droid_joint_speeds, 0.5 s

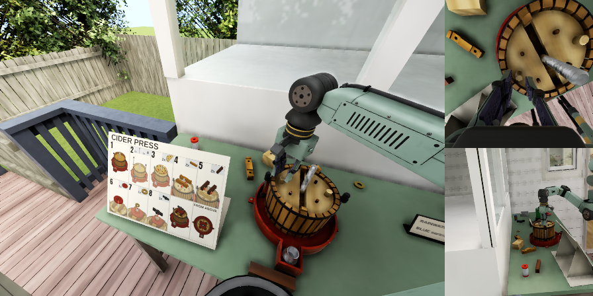R joints 68 112 -71 118 119 -95 87, 609 -17 978, 0 0 -100, -53 -85 0, 26. Torso joints 610. Base. Head 22 40. Camera 235 32 1349, 71 29 -64, 38 -93 0

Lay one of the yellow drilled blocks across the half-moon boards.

[-0.18, 0.01, 0.07, -0.26, 0.03, -0.16, 0.18, 0.63, 0.000, 0.000, 0.000, 0.000, 0.00, 0.00]
